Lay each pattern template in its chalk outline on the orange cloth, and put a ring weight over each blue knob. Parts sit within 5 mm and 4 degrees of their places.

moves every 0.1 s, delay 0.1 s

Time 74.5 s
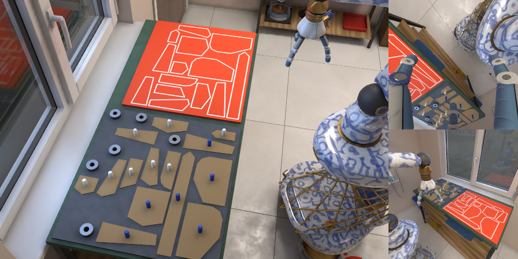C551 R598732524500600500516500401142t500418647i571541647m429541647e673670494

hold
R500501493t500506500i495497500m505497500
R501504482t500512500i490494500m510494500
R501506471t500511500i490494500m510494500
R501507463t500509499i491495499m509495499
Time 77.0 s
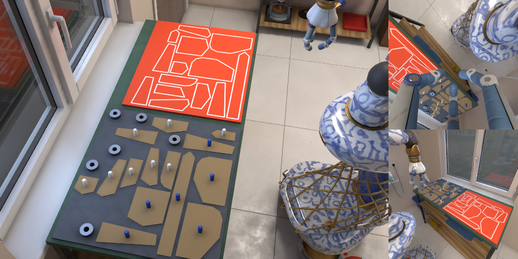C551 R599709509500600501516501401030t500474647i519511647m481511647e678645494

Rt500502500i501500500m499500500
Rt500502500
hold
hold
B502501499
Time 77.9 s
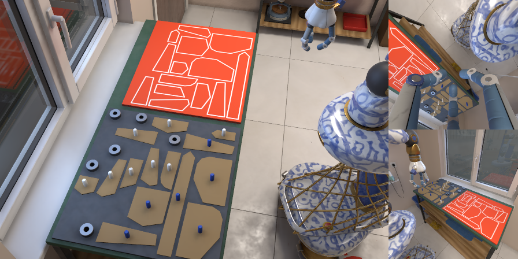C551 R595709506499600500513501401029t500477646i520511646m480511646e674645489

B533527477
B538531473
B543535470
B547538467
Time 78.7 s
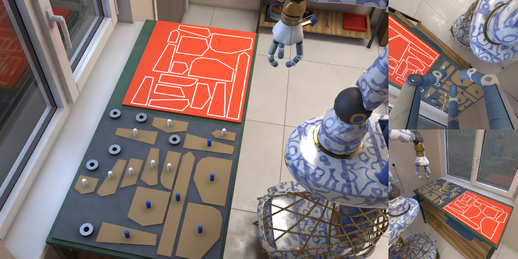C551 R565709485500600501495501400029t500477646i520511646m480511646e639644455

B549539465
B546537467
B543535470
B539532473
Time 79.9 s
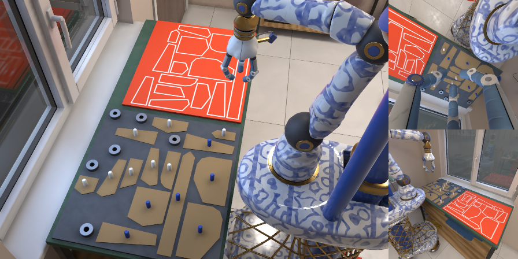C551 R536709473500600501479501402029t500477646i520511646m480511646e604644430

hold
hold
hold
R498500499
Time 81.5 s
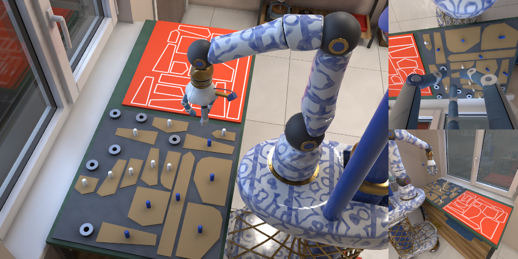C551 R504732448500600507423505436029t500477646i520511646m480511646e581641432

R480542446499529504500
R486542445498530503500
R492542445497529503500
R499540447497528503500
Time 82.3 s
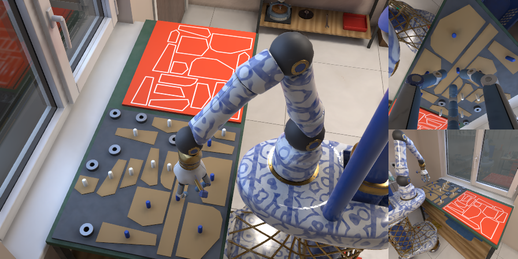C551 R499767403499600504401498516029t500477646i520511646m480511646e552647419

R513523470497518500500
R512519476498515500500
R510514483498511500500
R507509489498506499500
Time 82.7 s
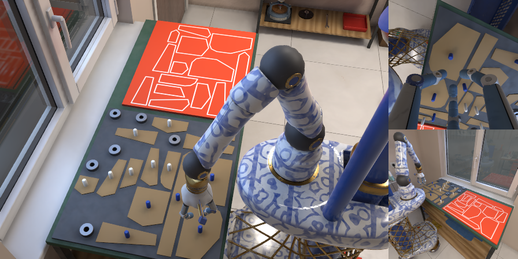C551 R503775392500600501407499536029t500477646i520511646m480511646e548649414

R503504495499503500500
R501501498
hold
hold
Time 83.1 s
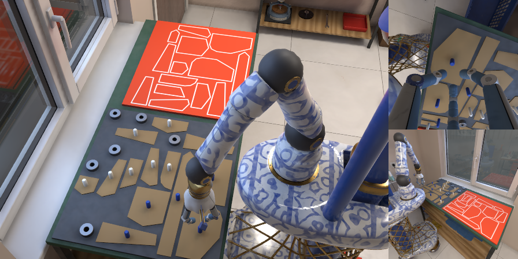C551 R504777390500600500408500540029t500477646i520511646m480511646e547650412

hold
R500502500
R501507500
R502515499
R502522498
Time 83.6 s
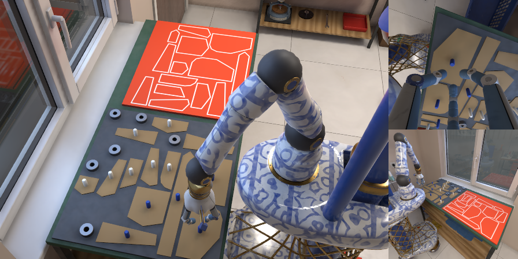C551 R505779390500600500408500540029t500477646i520511646m480511646e545651410

R502520497
R502515498
R501507499
R500502500
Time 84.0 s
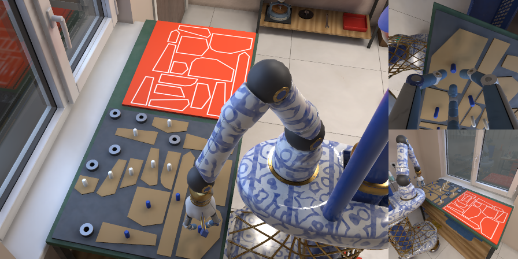C551 R505787389500600500408500540029t500477646i520511646m480511646e541654407

hold
hold
R500509500t500504500i496498500m504498500
R500518500
R500519500t500504500i496498500m504498500
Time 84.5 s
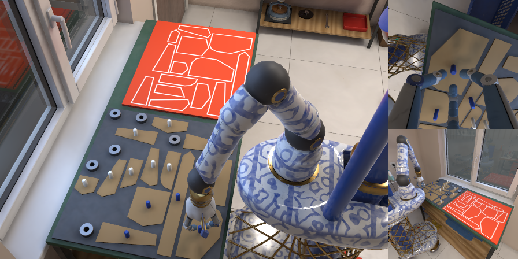C551 R505790389500600500408500540026t500479646i518511647m482511647e538656406

R500515500t500504500i496497500m504497500
R500510500t500504500i496497500m504497500
R500506500t500504500i496497500m504497500
R500503500t500504500i495498500m505498500
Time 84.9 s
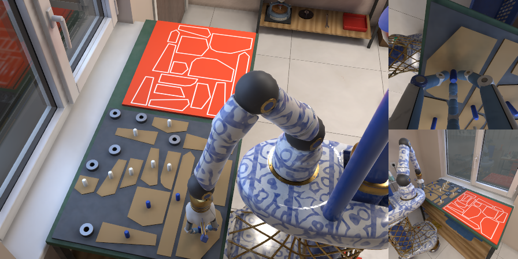C551 R505796389500600500408500540015t500484646i514508647m486508647e534659404

Rt500504500i498499500m505498500
R500500500t500502499i496498498m504498498
Rt500508496i488493493m511493493
R500498500t500511494i485491490m515491490
R500489500m514492491
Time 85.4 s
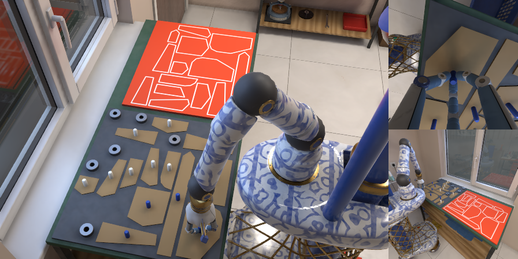C551 R505796389500600500408500540010t500486646i512506647m489506647e534659404

R500479501e513487512
R501472505500499500500m514492491
R501471512500497499500t500512494i485491491m515491490
R502478526500494499500t500513493i483490489m517490489
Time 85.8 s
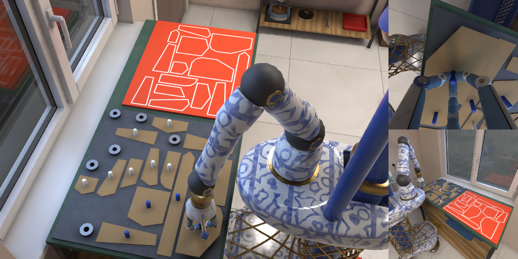C551 R505787391499600500408500539009t500487646i511506646m489506646e541653411

R503487540500490500500t500515491i481489487m519490487
R504494554500487500500t500515492
R505498564500485500500t500514492m519489487
R505500570500484500500
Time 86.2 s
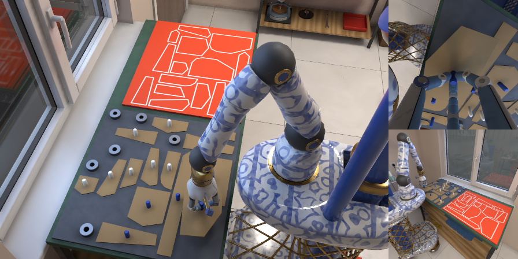C551 R507782409500600499403500524009t500487646i511506646m490506646e545649424

R505500569501483500500
R506500569501483500500
R506500569501484500500
R505500570501484500500
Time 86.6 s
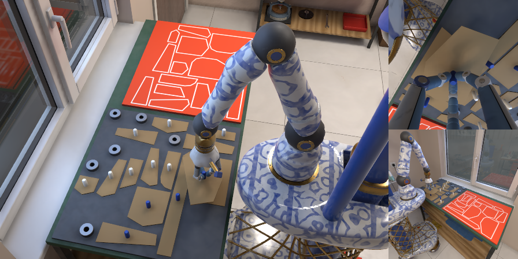C551 R509782438500600499400500500009t500487646i511506646m489506646e547648438

R505500570501483500500
R505500570500483500500
R505500570501484500500
R505500571501483500500
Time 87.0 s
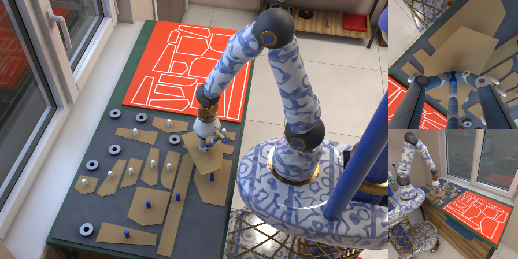C551 R512782468500600499403500476009t500487646i511506646m489506646e549650454

R505500570501483500500
R504500571501483500500
R504500570501484501500
R505501571501483501500
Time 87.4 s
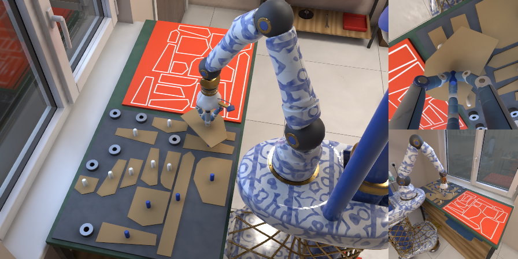C551 R514782497500600499412500453009t500487646i511506646m489506646e552656470

R505501569501483500500
R505501570501483500500
R504500570501484501500
R504500570501484501500
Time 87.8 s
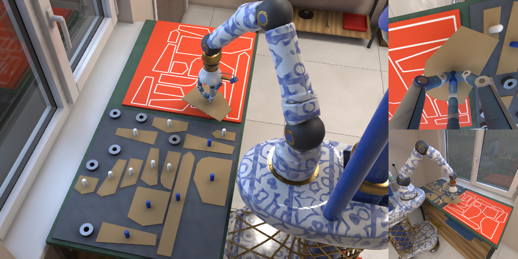C551 R517782527500600499426500433009t500487646i511506646m489506646e556666485

R504501570501483501500
R504501569501483501500
R504501568501484501500
R503501563502485500500
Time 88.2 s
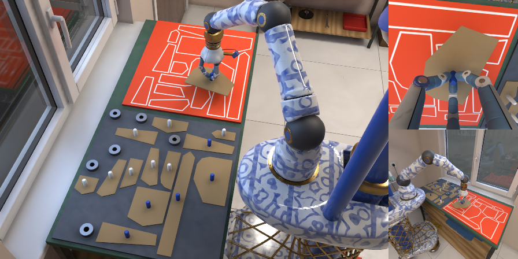C551 R519782553500600499442499419009t500487646i511506646m489506646e559678497

R502501556502487500500
R501501542501490500500
R500501528501493501500
R498500514
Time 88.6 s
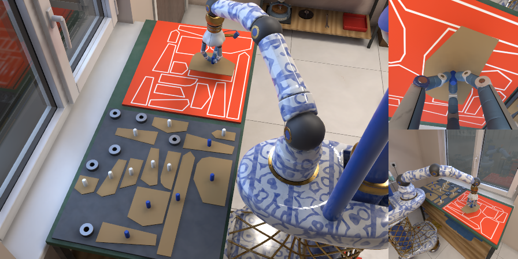C551 R521782576500600499458499409009t500487646i511506646m489506646e557699507

R498500504501499500500
hold
Ri482488488
R500501500501500500500
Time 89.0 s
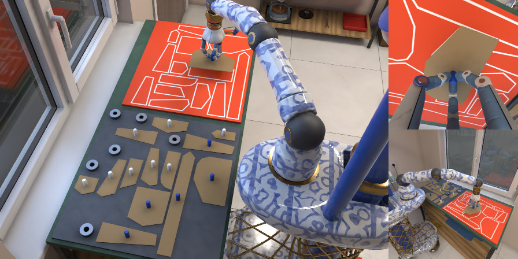C551 R521782580500600500461500408009t500487646i511506646m489506646e555705508

R500510500502501500500
R500519500502502500500
R499524500
R499523500501500500500
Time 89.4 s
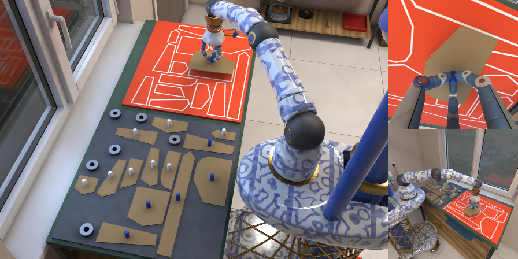C551 R521787580500600501460501408009t500487646i511506646m490506646e556705508

R500517500
R501510500
R501504500
hold
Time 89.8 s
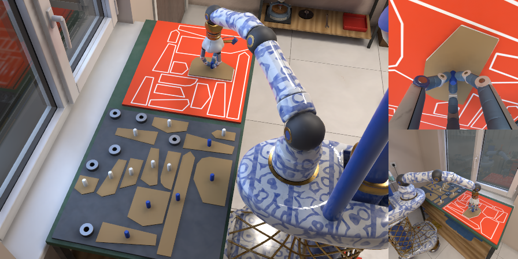C551 R521794580500600502460502408009t500487646i511506646m490506646e555709509

hold
R500501500t500511494i486491491m514492491
Rt500504498i495497497m505497497
Rt500499500i501500500m499500500
Rt500499500i501501500m499501500
Rt500498500i501501500m499501500
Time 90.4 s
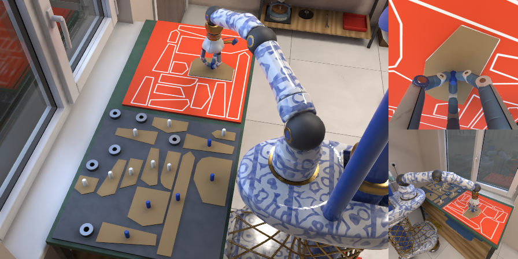C551 R521795580500600502460502408013t500485646i513507646m488507646e555709509

R500500500t500498500i502501500m498501500
R500493500t500494500i505503500m494503500
R499486499t500493500i506504500m493504500
R498481495500502500500
R495481489500505500500
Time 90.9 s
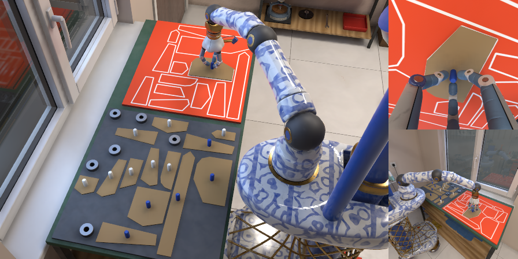C551 R520791580500600502460502409025t500479646i518510646m482510646e556705508

R490486478500510500500
R484492465499516500500m499501500
R479496451499521500500
R475498443499525500500
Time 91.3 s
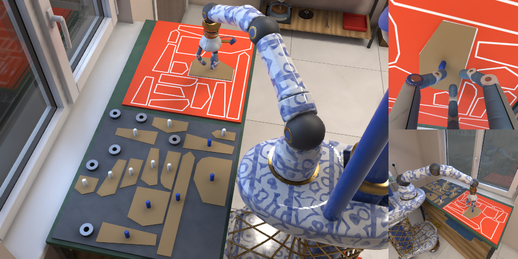C551 R516786571500600503447502415029t500477646i519511646m480511646e555695505

R474499440499526499500
R474500439499526499500
R473499438499527500500
R474499439499527500500
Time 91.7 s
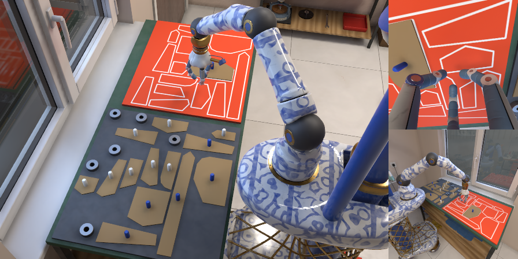C551 R504786543501600502417502444030t500477646i519511646m480511646e545676489

R474499440499526500500
R473500439499526500500
R474499440499527500500
R474499440499527499500
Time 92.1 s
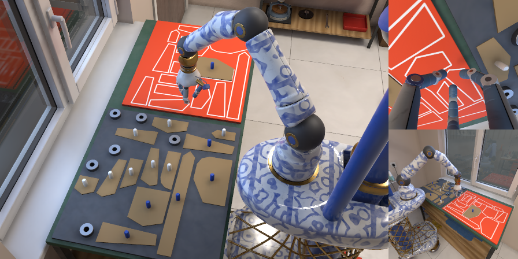C551 R494786520500600502403501475030t500477646i520511646m480511646e539670479

R474500440499527500500
R474500440499526500500
R473499439499527500500
R473499439499527500500
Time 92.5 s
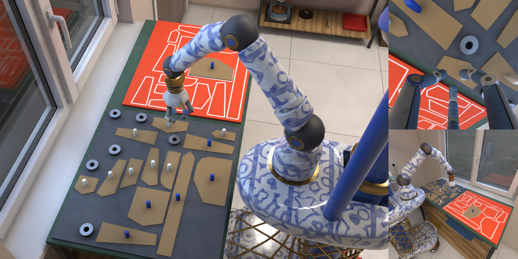C551 R482786491501600501402501519030t500477646i520511646m480511646e528666459

R474500440500526500500
R475500441500526500500
R476500445500524500500
R479500452500521500500
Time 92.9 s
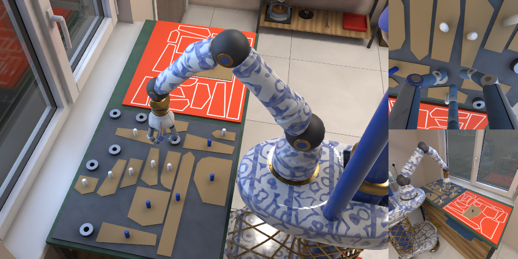C551 R470786466501600500416500554030t500477646i520511646m480511646e522666443

R484500465500516501500
R489500476499511501500
R495500488499506500500
hold
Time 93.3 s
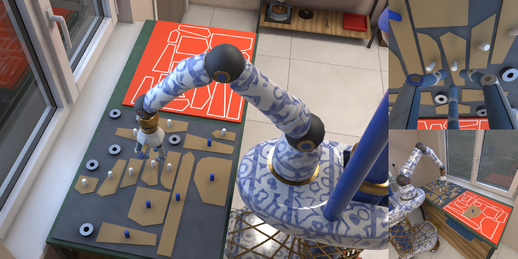C551 R464786452500600500429500571030t500477646i520511646m480511646e519667436

hold
hold
hold
R499510500t500501500i498499500m502499500
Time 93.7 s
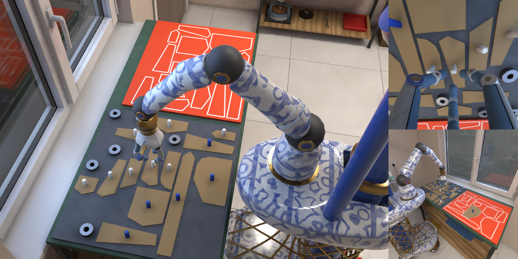C551 R464786452500600500430500571030t500477646i520511646m480511646e519667436

R499519500t500504500i496498500m504498500
R499521500
R500515500t500504500i496498500m504498500
R501511500t500504500i496498500m504498500
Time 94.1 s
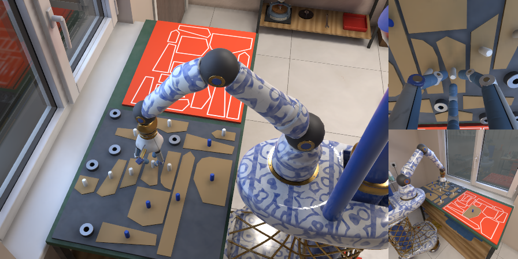C551 R464793451501600500430501571022t500481646i516509646m483510646e515671437

R501507500i496498500m504498500
Rt500504501i496498500m504498500
R500500500t500504501i496497500m504497500
Rt500504500i496497500m504497500
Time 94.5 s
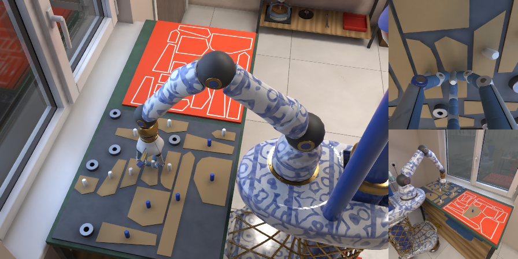C551 R464796451500600500430501571013t500485647i512507647m487508647e515672437

Rt500503498i496498498m504498498
R500499500t500509495i489494493m511494493
R500490500t500514492i482490488m518490488
R500479501t500516491i480489486m519489486
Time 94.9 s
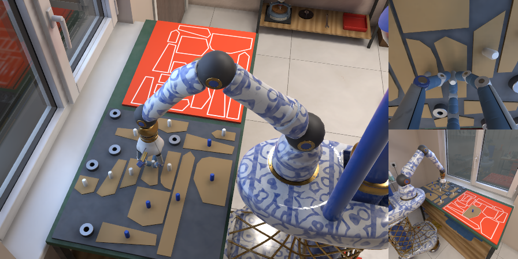C551 R464795451500600500430501571010t500486646i511506646m489507646e515671437

R501472505500497500500t500515492i481489487m519489487
R501471511500493500500
R503479523500487500500m518490488
R505488536500480500500
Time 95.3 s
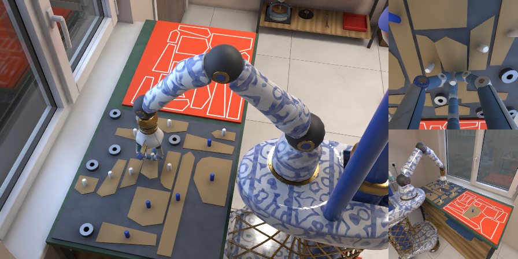C551 R464785454500600500426500568009t500487646i510506646m489506646e520667437

R507495549500472500500
R509498557500466500500
R509500561499464500500
R509500562500464500500
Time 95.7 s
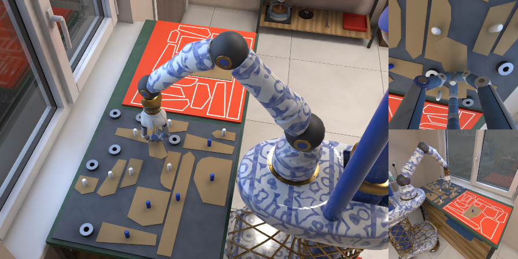C551 R468782476500600500404500529009t500487646i510506646m489506646e524667455

R509500561500465501500
R509500560500464501500
R509500561500464501500
R509500560500465501500
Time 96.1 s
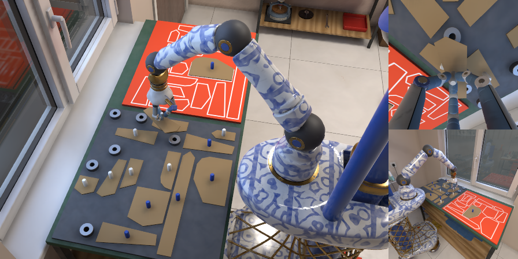C551 R471782503500600500403500477009t500487646i510506646m489506646e528673472

R508500555500467501500
R507500548501471500500
R505500537501478500500
R503499524501486501500
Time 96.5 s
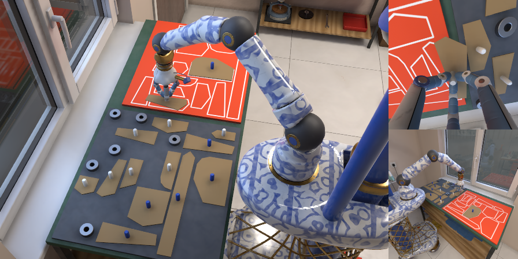C551 R475782525501600500423500437009t500487646i510506646m489506646e532682484

R502499512501493501500
hold
R500500500
R500500500500500500500
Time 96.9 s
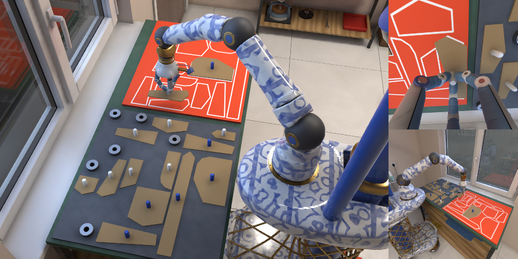C551 R476782530500600500429500430009t500487646i510506646m489506646e533683485

hold
hold
R500510499502501498500
R500521499503501497500
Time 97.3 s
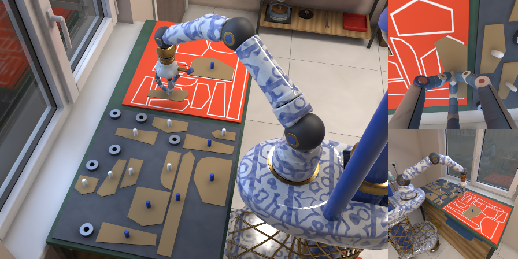C551 R476782530500600501429500430009t500487646i510506646m489506646e532684485

R499526499
R500524499
R501517500501500500500
R500511500
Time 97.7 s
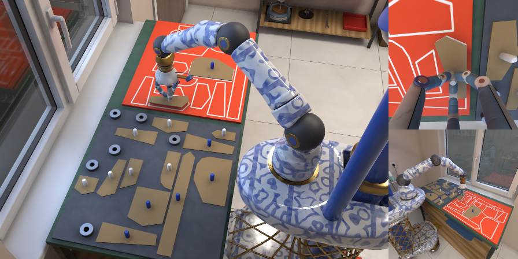C551 R476793529503600503429504430009t500487646i510506646m489506646e529688486

R500505500
hold
hold
R500501500t500511494i486492491m514492492
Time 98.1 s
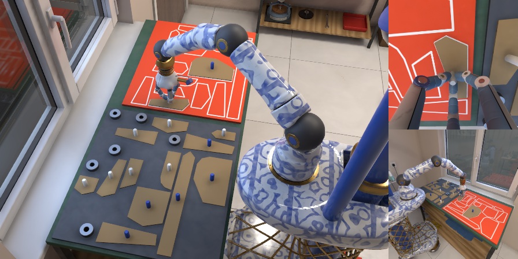C551 R475795529503600503429504430009t500487646i510506646m489506646e528689486

Rt500504498i495497497m505497497
R500501499t500499500i501500500m499500500
Rt500499500i501501500m499501500
Rt500498500i501501500m499501500
R500499500t500498500i502501500m499501500
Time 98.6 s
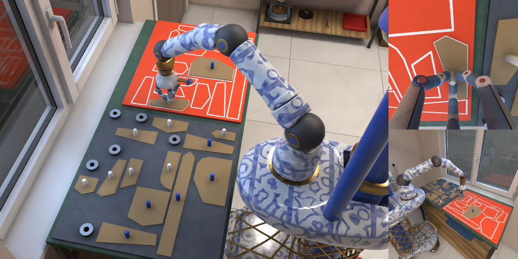C551 R475795529502600504429504430013t500485646i512507646m487507646e528689486

R500492500t500495500i506503500m495503500
R500485500t500493500i507504500m493504500
R499482496500502500500t500495500
R496482490500505500500
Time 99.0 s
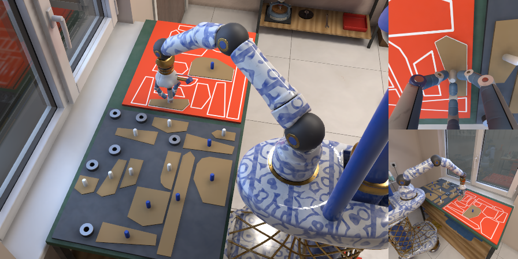C551 R475791529502600504428504430025t500479646i517510646m482510646e529686485

R492487478500511500500t500499500
R488492466499517500500
R484496454499523500500
R481498447499527500500i501501500
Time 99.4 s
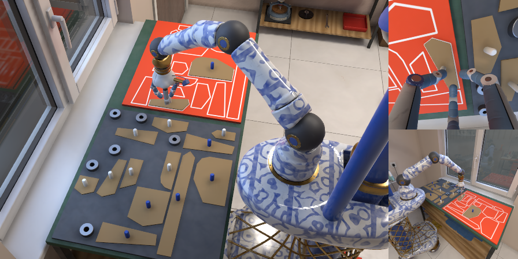C551 R472786520502600503419504442029t500477646i519511646m480512646e528682480

R480499443500528500500
R480500442500529500500
R479500442499529500500
R479500443499529501500
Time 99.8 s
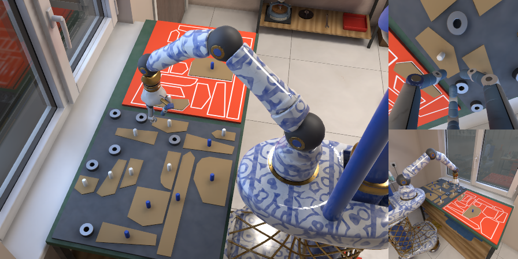C551 R463786494502600501401503484030t500477646i520512646m480512646e519676463

R480500443500529501500
R480499443500528500500
R480499443500528500500
R480500443500529501500
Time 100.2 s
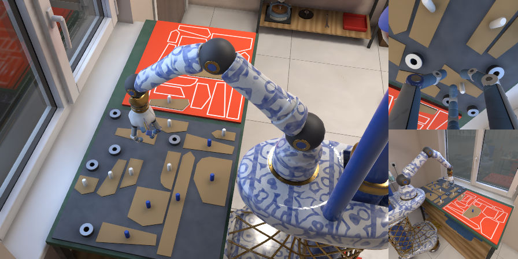C551 R454786469502600500403502526030t500477646i520512646m480512646e514676447

R482500447500526501500
R483500453500523501500
R487500465500518501500
R492500478500512501500
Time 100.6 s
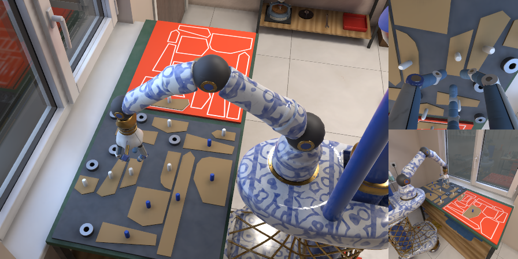C551 R446786448500600500419500559030t500477646i520512646m480512646e511677434

R497500489
R499500496500502500500
hold
hold
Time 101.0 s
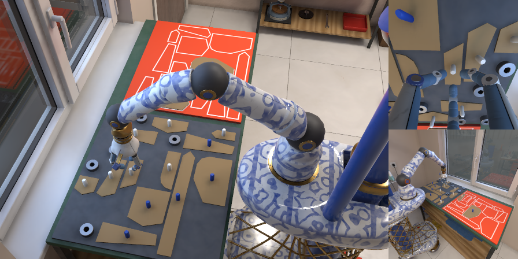C551 R445786443500600500424500565030t500477646i520512646m480512646e510678432

hold
hold
R501509501t500504500i497498500m504498500
R501519500
R501521500t500504500i497498500
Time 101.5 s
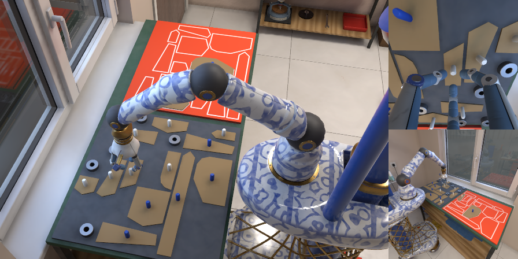C551 R445790444500600500424500565025t500480646i518511646m482510646e509680432

R500516500t500504500i497498500m504498500
R500510500t500504500i497498500m504498500
R500506500t500504500i496498500m504498500
R500503500t500504500i496498500m504498500
